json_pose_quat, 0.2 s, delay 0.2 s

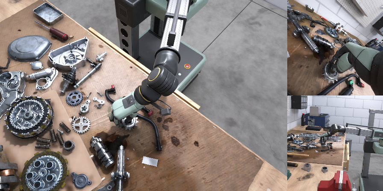R 327 -736 837, -6 -11 -99, -51 -85 13, 8, tips 15 35 124, 25 58 126, 6 58 124, -10 43 56. Camera 541 -900 1535, -29 37 -88, 75 66 3
{"arm": {"position": [0.327, -0.736, 0.837], "rotation": [0.063, 0.962, -0.267, -0.016], "gripper": 0.008, "thumb": [0.015, 0.035, 0.124], "index": [0.025, 0.058, 0.126], "middle": [0.006, 0.058, 0.124], "ring": [-0.010, 0.043, 0.056]}}

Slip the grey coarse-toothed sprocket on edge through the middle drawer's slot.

{"arm": {"position": [0.327, -0.736, 0.840], "rotation": [0.062, 0.962, -0.267, -0.016], "gripper": 0.000, "thumb": [0.018, 0.052, 0.117], "index": [0.021, 0.046, 0.121], "middle": [0.006, 0.053, 0.122], "ring": [-0.010, 0.042, 0.056]}}
